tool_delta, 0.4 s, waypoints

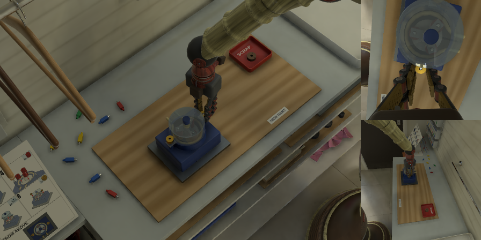R -21 1423 944, -1 100 0, -82 -1 57, 22. Camera 1563, -5 84 54, 100 7 0

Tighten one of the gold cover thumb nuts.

R500499500500500500515
